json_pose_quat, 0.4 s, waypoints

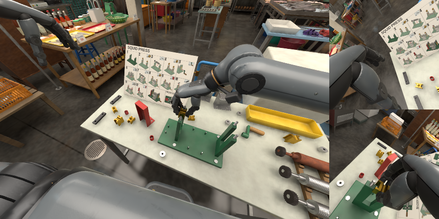R 387 15 994, -12 3 -99, 14 99 2, 18, tips 17 31 123, 25 65 124, 6 65 124, -14 60 121. L 395 435 1159, 0 0 -100, -100 0 0, 96, tips 17 13 122, 29 -106 123, 6 -107 125, -18 -107 121. Base. Head 14 50. Camera 125 19 1312, 62 16 -77, 25 -97 0
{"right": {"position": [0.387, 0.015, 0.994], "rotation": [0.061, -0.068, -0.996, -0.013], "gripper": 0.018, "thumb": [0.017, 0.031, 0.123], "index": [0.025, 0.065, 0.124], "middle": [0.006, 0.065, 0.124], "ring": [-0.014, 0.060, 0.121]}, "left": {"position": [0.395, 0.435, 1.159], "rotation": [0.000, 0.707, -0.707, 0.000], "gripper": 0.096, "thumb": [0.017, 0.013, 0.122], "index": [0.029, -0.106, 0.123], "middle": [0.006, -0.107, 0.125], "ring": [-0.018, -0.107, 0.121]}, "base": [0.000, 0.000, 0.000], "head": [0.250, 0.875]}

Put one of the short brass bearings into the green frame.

{"right": {"position": [0.387, 0.015, 0.966], "rotation": [0.125, -0.068, -0.990, -0.017], "gripper": 0.003, "thumb": [0.019, 0.049, 0.117], "index": [0.024, 0.053, 0.121], "middle": [0.006, 0.056, 0.120], "ring": [-0.014, 0.058, 0.120]}}
